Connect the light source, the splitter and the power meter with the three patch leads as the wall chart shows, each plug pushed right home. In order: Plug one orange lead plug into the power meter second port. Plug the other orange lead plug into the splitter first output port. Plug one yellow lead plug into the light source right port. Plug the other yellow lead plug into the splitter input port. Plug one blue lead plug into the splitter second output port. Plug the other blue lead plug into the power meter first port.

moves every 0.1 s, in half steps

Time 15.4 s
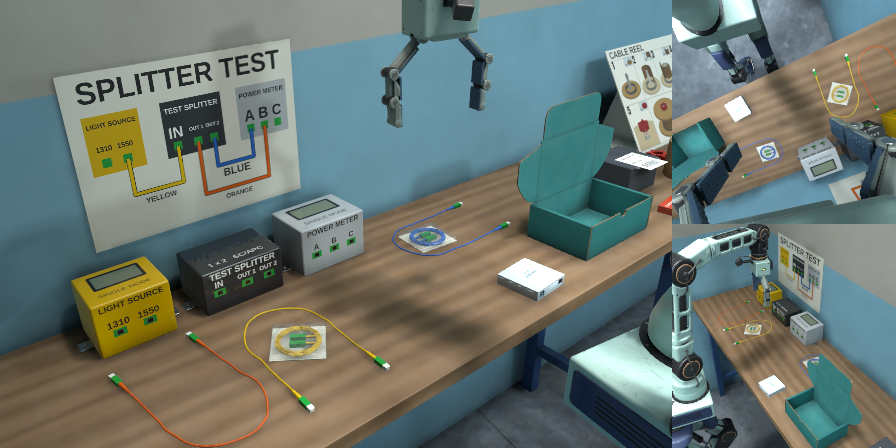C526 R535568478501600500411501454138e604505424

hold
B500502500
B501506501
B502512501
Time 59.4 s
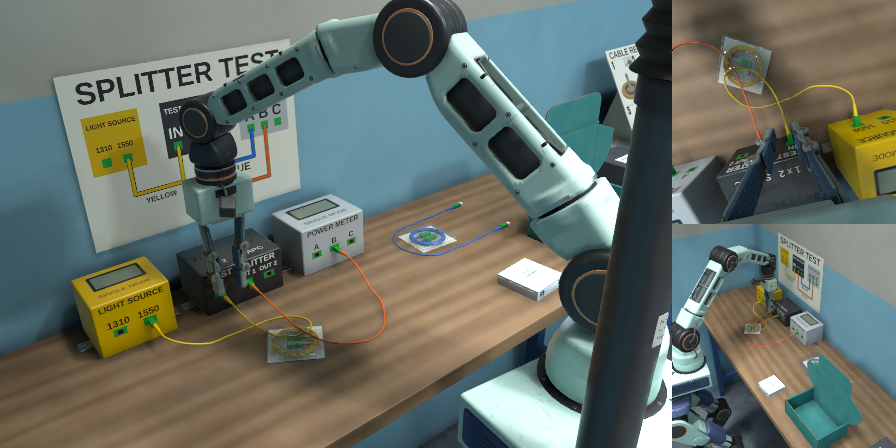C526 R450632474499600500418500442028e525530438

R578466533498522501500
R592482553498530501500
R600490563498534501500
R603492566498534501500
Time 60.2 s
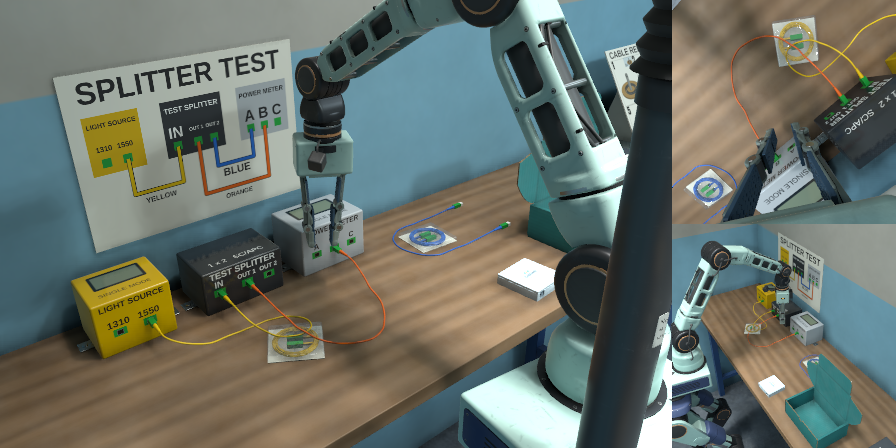C526 R491625497495600499401495485028e547518438

R601494567501534502500
R602494569501534502500
R598494575501534502500
R588498576500534500500
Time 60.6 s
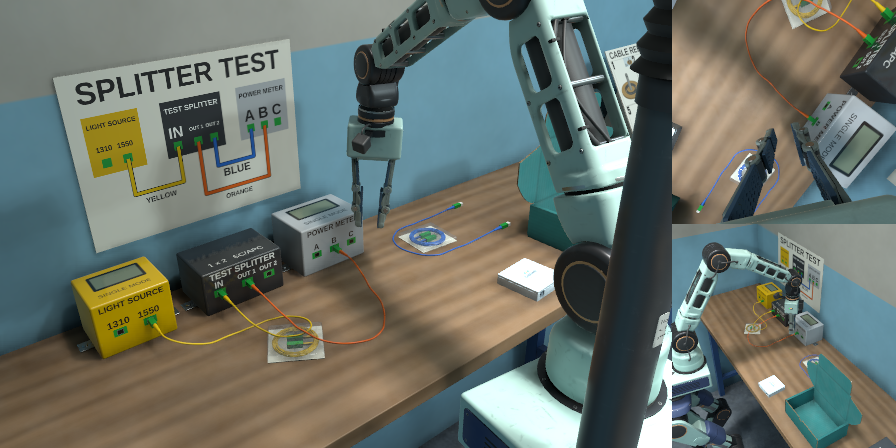C526 R513624512493600501401493510028e554517441

R588502583500536500500
R586504588500536500500
R579506592500534500500
R571508595502534499500
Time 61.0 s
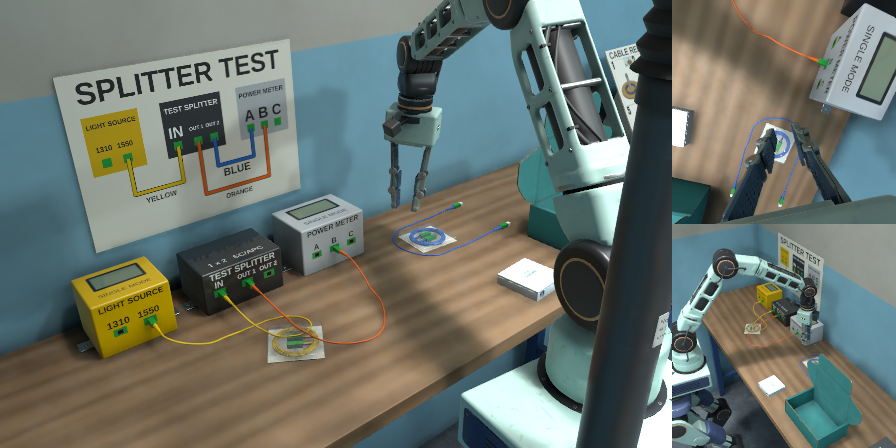C526 R531625531493600502407493536028e557521451

R569510600502534499500
R564510600502534499500
R563510602502534499500
R563512602503534501500
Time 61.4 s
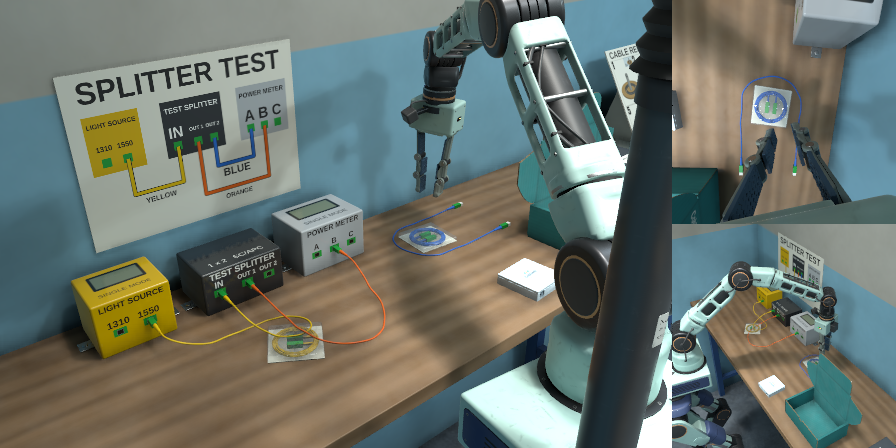C526 R546627552495600503419494559028e559533466

R565514602503534501500
R561522595502532499500
R553534587502528499500
R539548565503522501500
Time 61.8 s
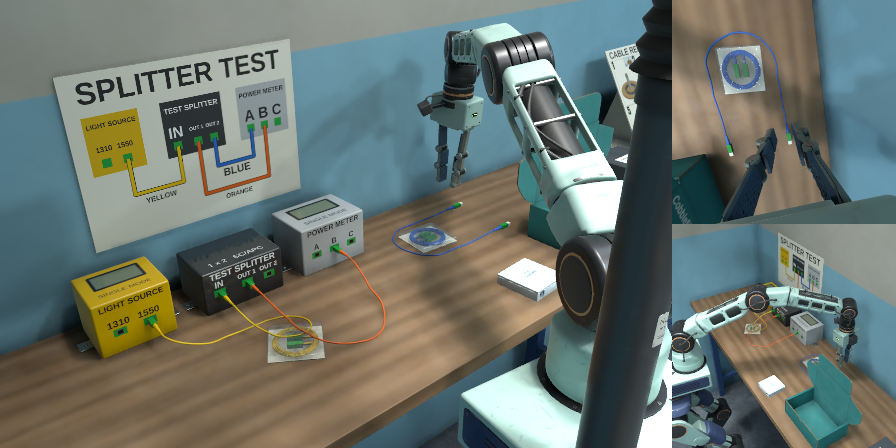C526 R559631573496600505435494576028e565555482

R523558539503514501500
R509552518
R501538508
R499522503
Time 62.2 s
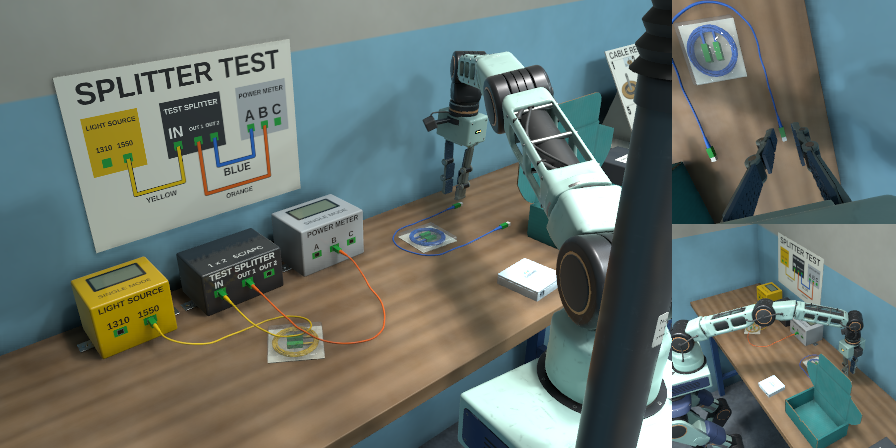C526 R562642578496600506440493580028e567566486

hold
hold
hold
hold
